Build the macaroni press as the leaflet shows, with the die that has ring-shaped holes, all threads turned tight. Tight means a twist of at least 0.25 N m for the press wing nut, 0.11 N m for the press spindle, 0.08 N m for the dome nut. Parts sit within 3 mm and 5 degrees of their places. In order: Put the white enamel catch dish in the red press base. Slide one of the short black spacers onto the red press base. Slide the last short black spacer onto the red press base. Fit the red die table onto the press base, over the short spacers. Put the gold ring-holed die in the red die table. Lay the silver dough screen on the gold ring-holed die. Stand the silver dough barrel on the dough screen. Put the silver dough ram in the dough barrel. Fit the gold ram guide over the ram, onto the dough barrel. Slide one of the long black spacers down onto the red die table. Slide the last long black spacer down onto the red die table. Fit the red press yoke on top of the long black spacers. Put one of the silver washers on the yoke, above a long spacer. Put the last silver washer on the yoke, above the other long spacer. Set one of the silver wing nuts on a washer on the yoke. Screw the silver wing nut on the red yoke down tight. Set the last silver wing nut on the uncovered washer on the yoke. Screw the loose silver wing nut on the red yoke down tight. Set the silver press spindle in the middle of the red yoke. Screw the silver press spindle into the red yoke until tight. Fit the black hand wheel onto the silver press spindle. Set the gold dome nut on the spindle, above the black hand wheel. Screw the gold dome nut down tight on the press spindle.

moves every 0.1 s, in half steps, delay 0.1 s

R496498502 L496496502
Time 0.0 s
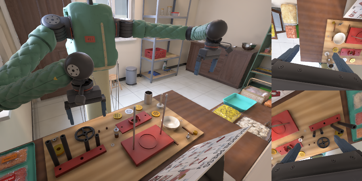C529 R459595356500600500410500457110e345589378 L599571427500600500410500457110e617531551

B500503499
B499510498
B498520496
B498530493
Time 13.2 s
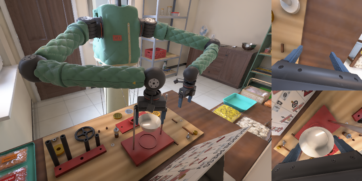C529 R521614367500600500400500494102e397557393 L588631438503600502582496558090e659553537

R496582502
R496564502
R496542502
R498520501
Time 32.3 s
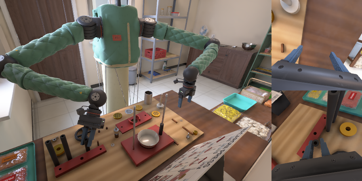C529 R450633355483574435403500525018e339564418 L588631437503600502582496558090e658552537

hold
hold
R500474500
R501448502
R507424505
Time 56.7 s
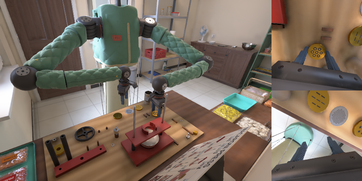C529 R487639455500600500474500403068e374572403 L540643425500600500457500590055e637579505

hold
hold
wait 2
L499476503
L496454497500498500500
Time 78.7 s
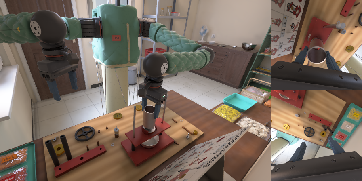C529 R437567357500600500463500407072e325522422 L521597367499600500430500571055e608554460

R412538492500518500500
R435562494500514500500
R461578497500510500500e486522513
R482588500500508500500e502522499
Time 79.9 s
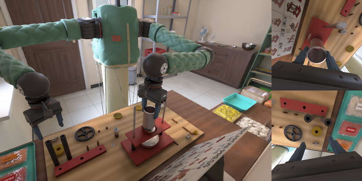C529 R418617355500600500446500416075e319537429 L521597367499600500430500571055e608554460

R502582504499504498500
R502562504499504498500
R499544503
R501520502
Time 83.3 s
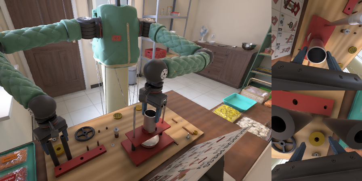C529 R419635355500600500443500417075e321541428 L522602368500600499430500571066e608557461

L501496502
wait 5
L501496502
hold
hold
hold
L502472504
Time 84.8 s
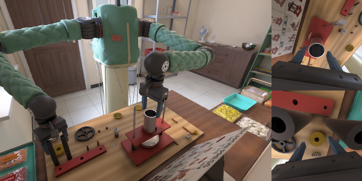C529 R419635355500600500443500417075e321541428 L522590368499600499430500571066e609549460

L505394515500498500488
L517414543e521442506
L528440575500500500495e548442530
L537470598e561470548
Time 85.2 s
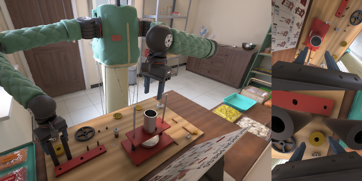C529 R419635355500600500444500417075e321541427 L524572374500600499429500571049e616537463

L538492606502500499497
L537510604
L534522597
L532536593
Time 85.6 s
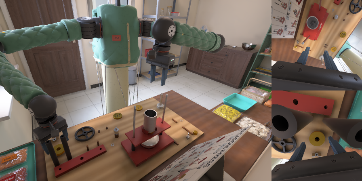C529 R419635355500600500443500418075e321541428 L531570395500600499429501571046e629538476

L531546587501498502497
L529550577
L527556574
L524560573
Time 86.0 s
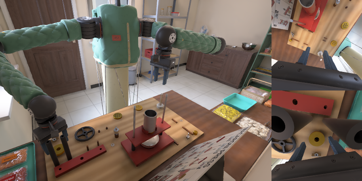C529 R419635355500600500443500418075e321541428 L538580412500600499429500570043e638545489

L523562571502500499497e529528550
L524558568
L524558568
L525558570
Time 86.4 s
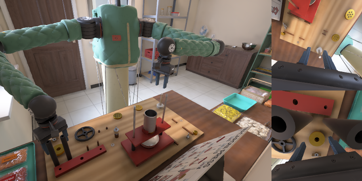C529 R419635355500600500444500417075e321541428 L543593426500600500429500570040e645550501

L525560570
L524556568
L523554565500500500497
L517544554
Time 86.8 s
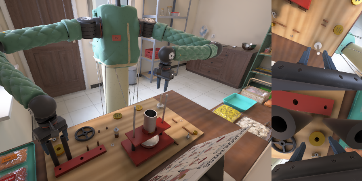C529 R419635355500600500443500417075e321541428 L548606440500600500429500570040e650556515

L514530538
L507514519
hold
hold
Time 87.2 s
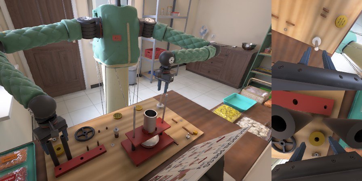C529 R419635355500600500443500418075e321541427 L550612446500600500429500570037e652558520

hold
hold
hold
L502512504
L503526501
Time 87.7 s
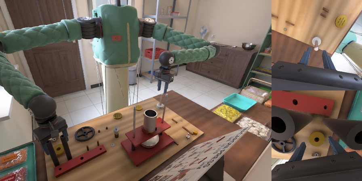C529 R419635355500600500444500417075e321541427 L550612446500600500429500570037e652558520

L503532501
L501526502
L502522504
L501518502e497502495
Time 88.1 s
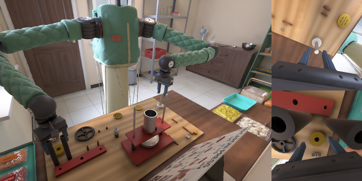C529 R419635355500600500443500417075e321541427 L550619446500600500429500570037e651561521

L501510502e497500495
hold
hold
L502498504500500500463
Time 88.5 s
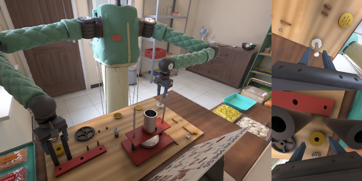C529 R419635355500600500443500417075e321541427 L550621446500600500429500570037e651561521

hold
hold
hold
hold
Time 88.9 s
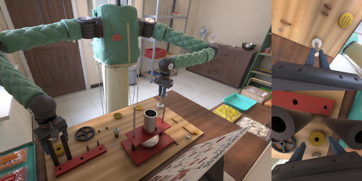C529 R419635355500600500443500417075e321541427 L550621446500600500429500570015e651561521

hold
L499474503
L499448498
L490430476
L482422449
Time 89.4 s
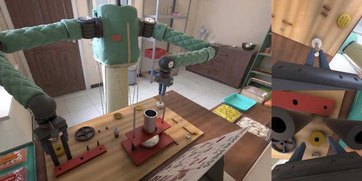C529 R419635355500600500443500418075e321541427 L550614445500600500429500570015e651558518

L477422434
L474422428500502500500
L473422426e468466420
L474424428
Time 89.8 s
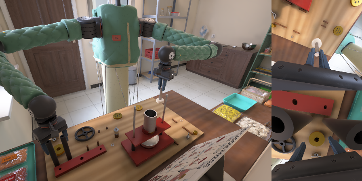C529 R419635355500600500443500418075e321541427 L544599431500600501429500571015e645551502

L477424429
L476422427
L474426428498502501500
L473428426
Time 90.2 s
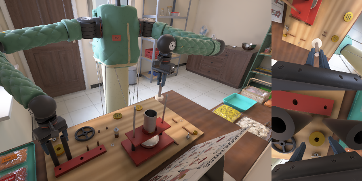C529 R419635355500600500443500417075e321541428 L539583415500600501429500571015e638544488

L471434423
L473444422
L470456416
L470468416e442476435
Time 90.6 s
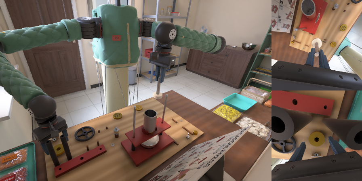C529 R419635355500600500443500418075e321541428 L533571398500600501430499571015e628538475

L470480416
L472488420
L470494421
L472496425
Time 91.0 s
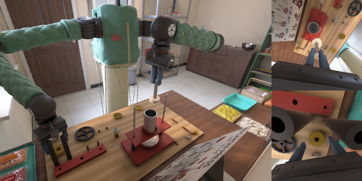C529 R419635355500600500443500418075e321541428 L526568380500600501430499571015e616535463

L479498443
L487498460
L496496482
hold
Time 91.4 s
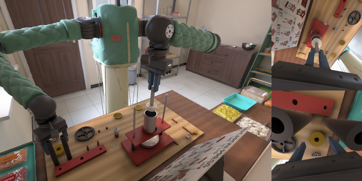C529 R419635355500600500444500417075e321541428 L522568368500600500430500571015e609534458

L502496504
hold
hold
hold
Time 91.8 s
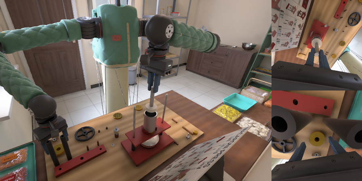C529 R419635355500600500443500418075e321541428 L522568368500600500430500571015e609534457

L502512504
L503526505
L504528507
L503518505
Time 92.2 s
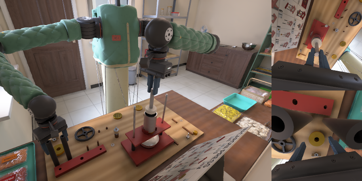C529 R419635355500600500443500418075e321541428 L522572368500600500430500571015e609537458

L502506504
hold
L499496503
hold
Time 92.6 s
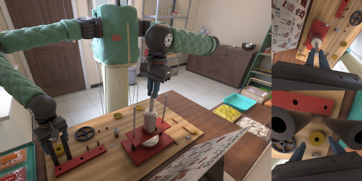C529 R419635355500600500443500417075e321541428 L522574368500600500430500571015e609538458

L502500504
L502512504
L502530504
L502548504e488526495
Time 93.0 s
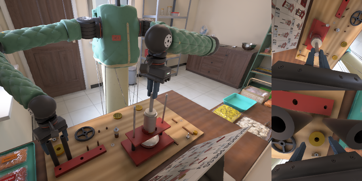C529 R419635355500600500443500417075e321541428 L522576368500600500430500571015e609540458

L501560502e489530496
L501558502e490532498
L500556504
L502540504
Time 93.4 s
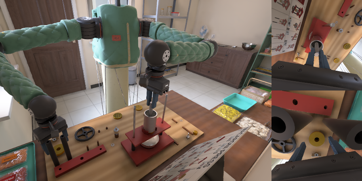C529 R419635355500600500443500417075e321541428 L522589368500600500430500571015e609545459

L501524502
L501508502
hold
L500498504
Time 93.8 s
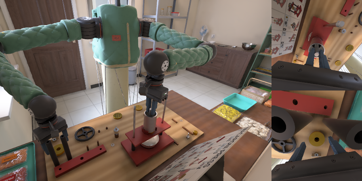C529 R419635355500600500443500417075e321541428 L522594368500600500430500571015e609547460

hold
R501498502 L502500504500500500511
R501510502
R501524502
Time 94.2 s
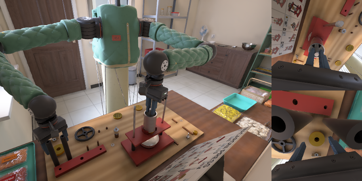C529 R419635355500600500443500418075e321541427 L522594368500600500430500571021e609547460

R502526504
R501520502
R499510503
hold
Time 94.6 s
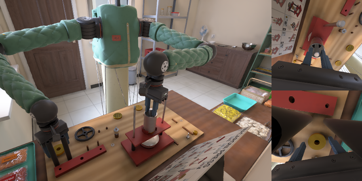C529 R419641355500600500444500417075e322543427 L522595368500600500430500571026e609548460

hold
R501496502500500500460
R501496502500500500460 L501496502
R501496502500500500460
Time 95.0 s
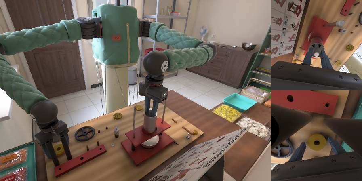C529 R419641355500600500444500417070e322543427 L522595368500600500430500571026e609548460

R501496502500500500460
R501496502498500501490
R501496502498500501490
R501496502500500500490
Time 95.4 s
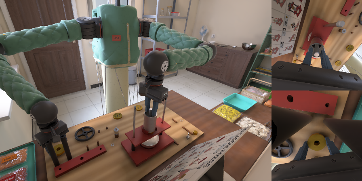C529 R419641355500600500444500417056e322543427 L522594368500600500430500571026e609547460

hold
hold
hold
hold
R502470504 L500474504
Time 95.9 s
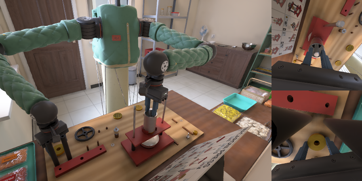C529 R419641355500600500444500417056e322543427 L522594368500600500430500571026e609547460

R504442503 L500450504
R512412503e506474490 L501422502
R523394507 L504410505
R530384507 L518410518e506458499
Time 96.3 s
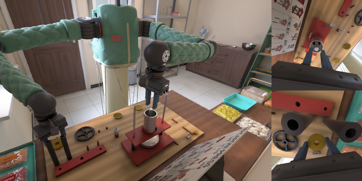C529 R421626355500600500443500418056e321538428 L522581368500600500430500571026e610541459

R532388507 L538428533
R536384505500502500500 L560452546
R536386505 L575484559500498500500
R534386506 L581508565
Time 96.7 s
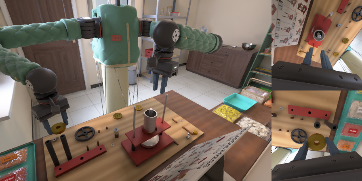C529 R428603356501600500443500418056e322533426 L533571377500600500430500571026e620537467

R532386507e525472474 L575522563e554518556
R532386507e528468471 L565540555e545522551
R532388507e531470472 L557552548
R532388507e536474469 L549564541
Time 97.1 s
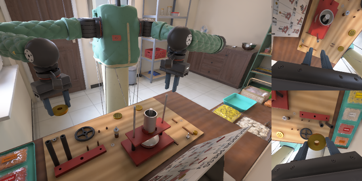C529 R434579357500600500443500418056e325526423 L547579388500600500429500571026e632541480

R532390507e538474468 L541568534
R537390507e542470466 L538572533
R541394507e547468464 L537570531
R558404510e558466459 L538574533
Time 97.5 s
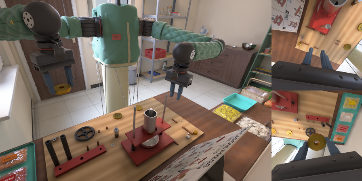C529 R442557358500600500443500418056e331519418 L555595394500600500429500571026e638547490

R577418512500502500500 L538572533
R596442514 L537570531
R605466515 L537568531
R611486517 L535574532e512526534
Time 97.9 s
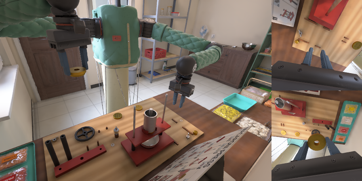C529 R460545360500600500442500418056e346513408 L563610400500600500429500571026e643555499

R613494518 L536574533
R613496518 L537570531
R611498517e605494456 L537570531500498500500
R609508518e601500460 L535570532
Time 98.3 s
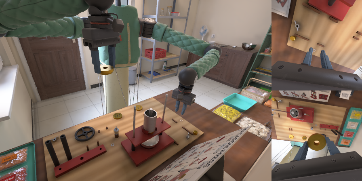C529 R484545363500600500442500418056e364511399 L571626407500600500429500570026e646560508

R604520516e601506464 L535566530
R591538514e590518470 L527550523
R577554512e579528475 L518536518
R563568510e564538480 L507516510
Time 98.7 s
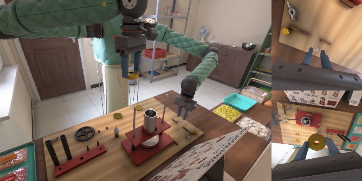C529 R504553365500600500442500418056e381513393 L577638411500600500429500570026e648563514

R551576509e557542484
R541580507e549542487
R539578508
R539580508
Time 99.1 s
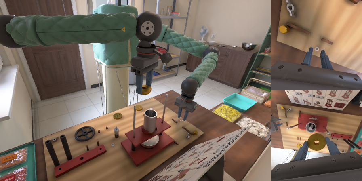C529 R515571367500600500442500418056e390521391 L577639412500600500429500570026e648564515

R539570508
R529558506
R518538505
R506518504
